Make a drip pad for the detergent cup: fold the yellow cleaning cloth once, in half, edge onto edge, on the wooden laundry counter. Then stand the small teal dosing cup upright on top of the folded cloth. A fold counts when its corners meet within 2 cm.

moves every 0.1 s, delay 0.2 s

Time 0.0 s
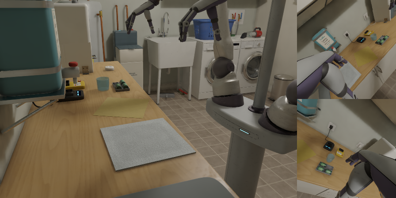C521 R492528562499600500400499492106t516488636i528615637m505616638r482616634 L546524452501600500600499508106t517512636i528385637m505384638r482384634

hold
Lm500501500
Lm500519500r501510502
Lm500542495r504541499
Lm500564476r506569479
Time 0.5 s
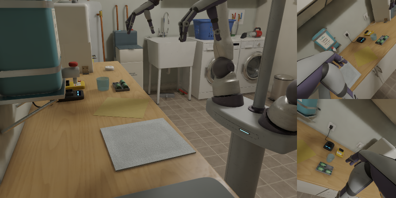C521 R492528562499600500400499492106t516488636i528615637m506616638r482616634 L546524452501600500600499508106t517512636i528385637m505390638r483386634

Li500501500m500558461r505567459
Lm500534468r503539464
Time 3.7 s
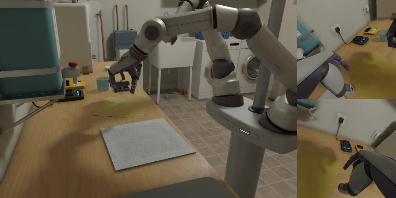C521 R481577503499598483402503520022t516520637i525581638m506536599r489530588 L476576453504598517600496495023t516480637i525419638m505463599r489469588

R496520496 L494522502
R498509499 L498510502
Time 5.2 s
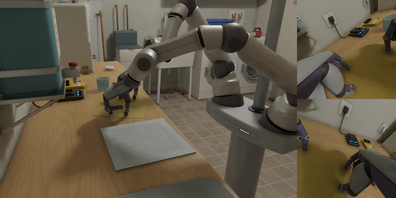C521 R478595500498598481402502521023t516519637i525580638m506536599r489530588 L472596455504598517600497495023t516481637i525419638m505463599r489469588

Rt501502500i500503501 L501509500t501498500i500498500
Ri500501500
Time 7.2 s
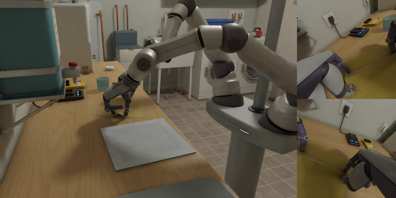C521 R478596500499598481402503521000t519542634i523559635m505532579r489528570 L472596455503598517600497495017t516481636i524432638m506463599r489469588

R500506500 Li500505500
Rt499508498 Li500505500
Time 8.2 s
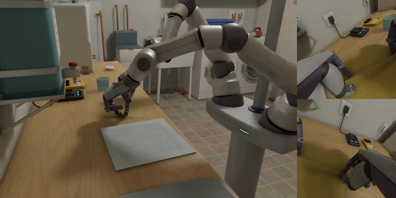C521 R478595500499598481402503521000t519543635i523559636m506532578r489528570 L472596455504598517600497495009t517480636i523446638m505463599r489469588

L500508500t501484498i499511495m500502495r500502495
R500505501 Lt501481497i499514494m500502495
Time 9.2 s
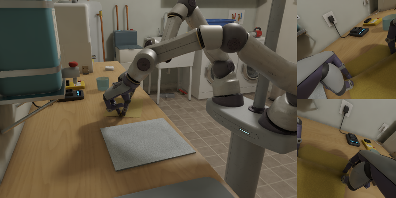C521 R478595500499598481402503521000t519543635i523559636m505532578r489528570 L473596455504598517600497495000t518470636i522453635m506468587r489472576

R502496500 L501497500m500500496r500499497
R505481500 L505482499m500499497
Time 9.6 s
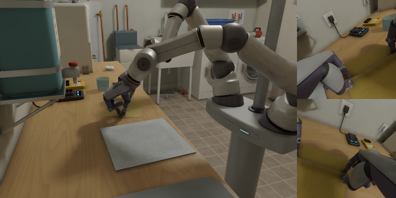C521 R479594500499598482402503521000t519543635i523559636m505532578r489528570 L473595455505598517600496495000t518468636i522452635m505469580r489472571

R519466498 L519467497
R523470497 L523470496i499512494
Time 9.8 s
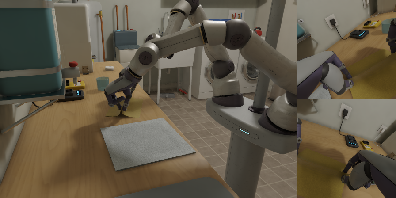C521 R481586500499598482402503521000t519543635i523559636m506532578r489528570 L475587455504598517600497495000t518468636i522452635m506468579r489472570

R528477497 L528476496
R532484496 L532483495
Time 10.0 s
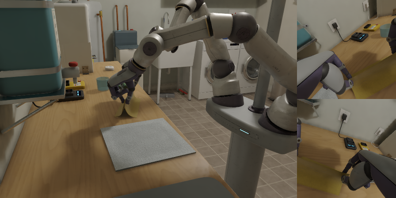C521 R484581499499598482402503521000t519543635i523559636m505532578r489528570 L479582454504598517600497495000t518468636i522452635m506468579r489472570

R525491497 L525490496t500485496
R510497499 L511497498
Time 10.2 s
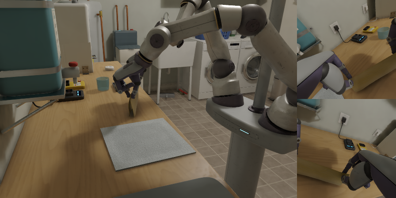C521 R492574498499598482402503521000t519543635i523559636m506532579r489528570 L487576453504598517600497495000t518468636i522452635m506468579r489472570

hold
hold
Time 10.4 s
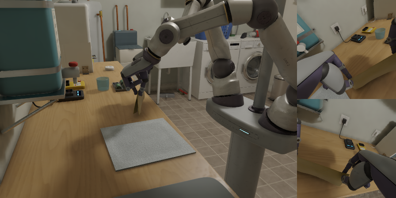C521 R496573498499598482402503521000t519543635i523559636m505532579r489528570 L491574452503598517600497495000t518468636i522452635m505468579r489472570

R500500500
hold
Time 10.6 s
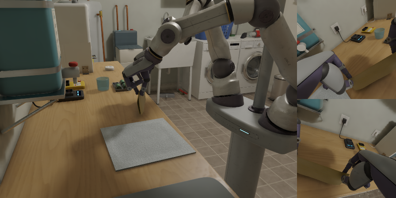C521 R496573498499598482402503521000t519543635i523559636m505532579r489528570 L491574453504598517600497495000t518468636i522452635m506468579r489472570

hold
hold
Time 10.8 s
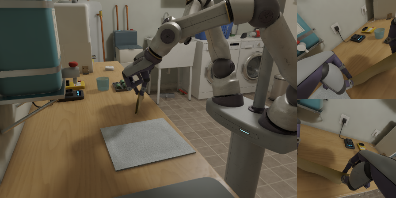C521 R497573498499598482402503521000t519543635i523559636m505532579r489528570 L491574452504598517600497495000t518468636i522452635m506468579r489472570

hold
hold
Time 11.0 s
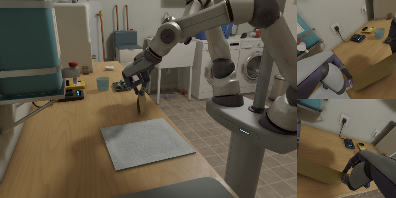C521 R497573498499598482402503521000t519543635i523559636m506532579r489528570 L491574452504598517600497495000t518468636i522452635m506468579r489472570

hold
hold
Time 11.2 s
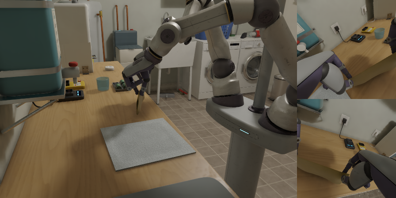C521 R497573498499598482402503521000t519543635i523559636m505532579r489528570 L491574452504598517600497495000t518468636i522452635m506468579r489472570

hold
hold
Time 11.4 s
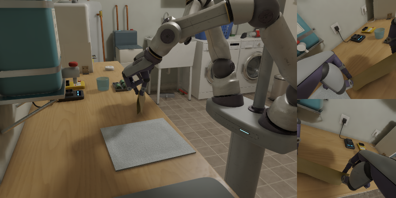C521 R497573498499598482402503521000t519543635i523559636m506532579r489528570 L491574452504598517600497495000t518468636i522452635m506468579r489472570

hold
hold
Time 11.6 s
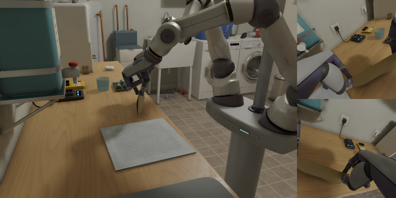C521 R497573498499598482402503521000t519543635i523559636m505532579r489528570 L491574452504598517600497495000t518468636i522452635m505468579r489472570

hold
hold
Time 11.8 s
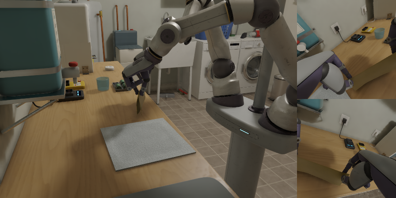C521 R497573498499598482402503521000t519543635i523559636m505532579r489528570 L491574452504598517600497495000t518468636i522452635m505468579r489472570

hold
hold
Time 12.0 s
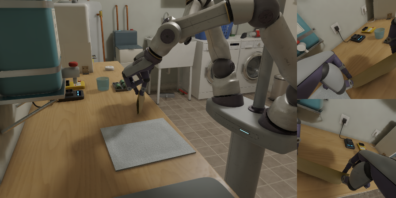C521 R497573498499598482402503521000t519543635i523559636m506532579r489528570 L491574452504598517600497495000t518468636i522452635m505468579r489472570

hold
hold
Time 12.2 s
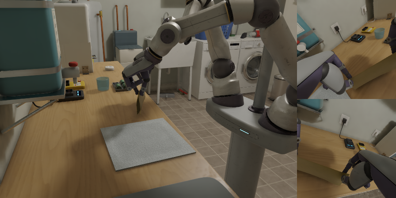C521 R497573498499598482402503521000t519543635i523559636m506532579r489528570 L491574452504598517600497495000t518468636i522452635m506468579r489472570

hold
hold
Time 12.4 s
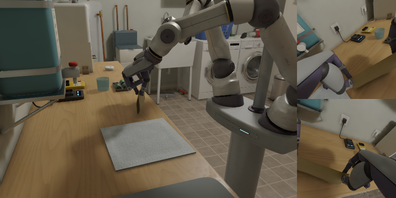C521 R497573498499598482402503521000t519543635i523559636m506532579r489528570 L491574452504598517600497495000t518468636i522452635m506468579r489472570

hold
hold
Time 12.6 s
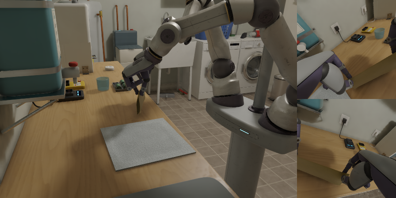C521 R497573498499598482402503521000t519543635i523559636m506532579r489528570 L491574452504598517600497495000t518468636i522452635m505468579r489472570

R488505502 L488504501
R477511503499500500500 L476510503500500499500
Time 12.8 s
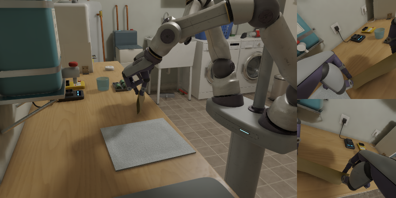C521 R497573498499598482402503521000t519543635i523559636m506532579r489528570 L491574452504598517600497495000t518468636i522452635m505468579r489472570

R473516504 L472515503
R474516504 L474515503
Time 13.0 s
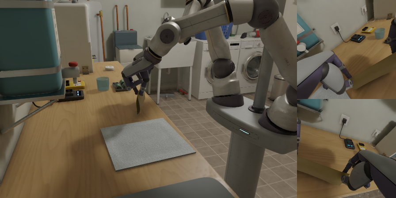C521 R495573498499598482402503521000t519543635i523559636m506532579r489528570 L489574453504598517600497495000t518468636i522452635m505468579r489472570

R475517503 L475517503
R477517503 L477517503
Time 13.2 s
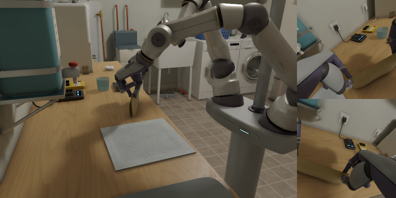C521 R487578499500598481402504521000t519543635i523559636m506532579r489528570 L482578454505598517600496495000t518468636i522452635m506468579r489472570

R478517503 L479517502
R479516503 L481516502
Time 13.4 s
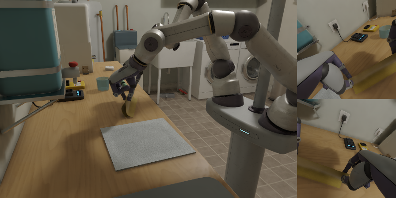C521 R482582500500598481402504521000t519543635i523559636m506532579r489528570 L477582454505598517600496495000t518468636i522452635m505468579r489472570

R481514503 L482514502
R484512502 L484512503
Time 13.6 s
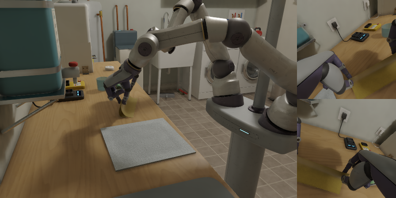C521 R478585500500598481402504521000t519543635i523559636m506532579r489528570 L472586455505598517600496495000t518468636i522452635m506468579r489472570

R490507501 L490507501
hold
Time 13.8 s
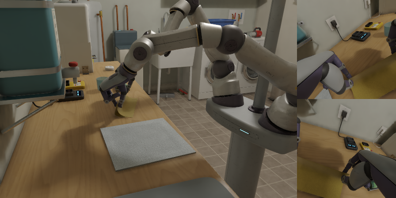C521 R474588501500598481402504521000t519543635i523559636m506532579r489528570 L469588455505598517600496495000t518468636i522452635m505468579r489472570

hold
hold
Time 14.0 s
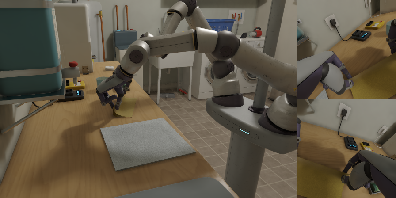C521 R472590501500598481402504521000t519543635i523559636m505532579r489528570 L467590456505598517600496495000t518468636i522452635m505468579r489472570

Ri499491497 L499500500
R499500501t499504499i500496498m500501504r500500504 L498500500t500489497i500504498m500500504r500500504
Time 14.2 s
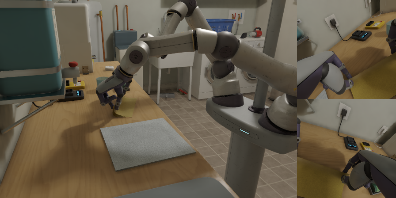C521 R472590501499598481402503521000t519543635i523559636m506532579r489528570 L467590456505598517600496495000t518468636i522452635m505468579r489472570

R497500501t498495501i500505501m500502511r500501510 L497500501t499495499i501489502m500498513r500499510
R496500501t498489502i501511502m500501516r500501510 L497500501500500501500t499500500i502478503m500496514r500497513
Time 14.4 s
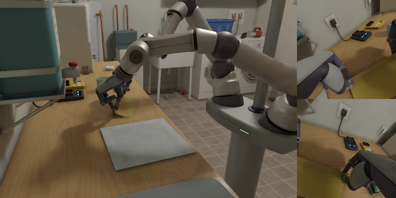C521 R472590501499598481402503521000t518542635i523559636m506532579r489528571 L466590456505598517600496495000t518468636i522452636m505468580r489472571

R496500500t498488502i501512502m500502510r500502510 L497500500500500502500t499502501i502478502m500497510r500498510
R495501500t499493501i500507501r500502509 L496500500500500502500i501487500m500497508r500498508
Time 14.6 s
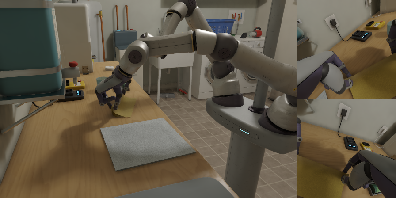C521 R471590501499598481402503521000t517538636i524564637m505533589r489529579 L465590456504598517600497495000t517465636i523441638m505466590r489471580

R494503501m500503506 L494503501500500503500i500496500m500499506
R492505501 L493506502501499504500
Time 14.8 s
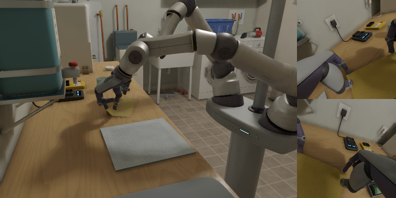C521 R470590501499598481402503521003t516532637i524570638m506534593r489529583 L465590456503598517600498495004t517468637i524430638m505465594r489470584

R489507501 L490507501501499505500
R487508501 L487507501500499505500r500500501
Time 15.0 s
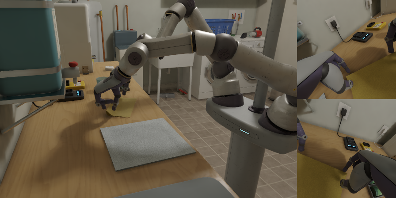C521 R468591502499598481402503521006t516531637i524571638m505536597r489530588 L463591456500598518600501496006t517469637i524428638m505464598r489469587

R485507502 L486507502500499505500
R484505502 L486504502500499505500
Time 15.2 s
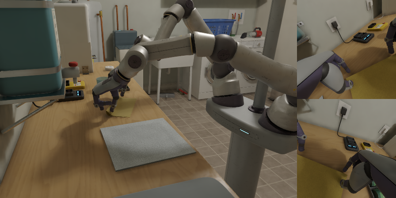C521 R465593502500598481402504521006t516531637i524571638m505537598r489531588 L460593456496598518600505497006t517469637i524428638m506464599r489469588

R486503502 L487502502500499505500
R488501502 L489501502
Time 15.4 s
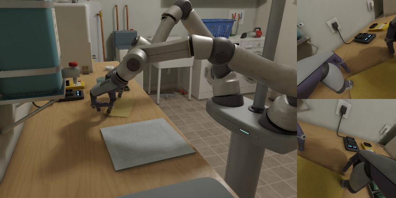C521 R462594502499598481402503521006t516531637i524571638m506537599r489531588 L457594457492598518600508497006t517469637i524429638m505464599r489469588

R493500501 L493500501500500502500
hold
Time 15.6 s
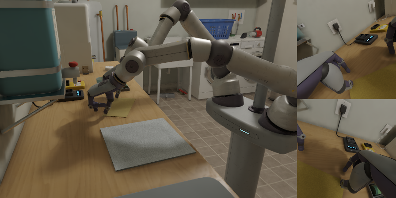C521 R459594503499598481402503521006t516531637i524571638m506537599r489531588 L454594457490598518599511498006t517469637i524429638m505464599r489469588

hold
hold
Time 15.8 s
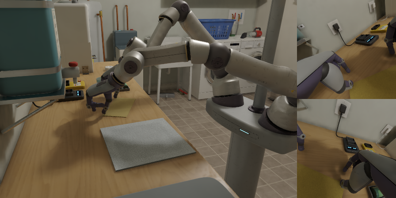C521 R459594503499598481402503521006t516531637i524571638m505537599r489531588 L454594457489598518599512498006t517469637i524429638m505464599r489469588

R501484500 L501483500
R503469502500501500500 L503468498
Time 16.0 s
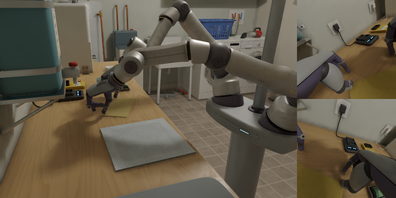C521 R459594503499598481402503521006t516531637i524571638m505537599r489531588 L454594457489598518599512498006t517469637i524429638m505464599r489469588

R510469511502506499500 L513471488
R514478522504512498500 L523486478
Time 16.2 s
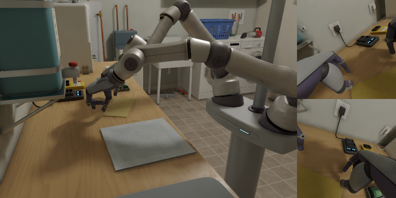C521 R459587503499598481402503521006t516531637i524571638m506537599r489531588 L454587457488598518599512498006t517469637i524429638m506464599r489469588

R514483526504516499500 L529490473
R509486526504517499500 L529491473
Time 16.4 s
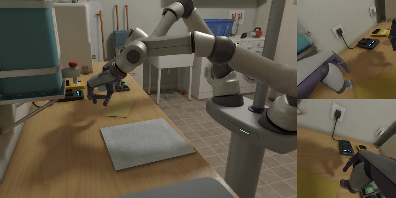C521 R462582508499599484405504530006t516531637i524571638m506537599r489531588 L459584452488598518599512498006t517469637i524429638m506464599r489469588

R504487524503516499500 L529490472
R499489523503516500500 L529491472
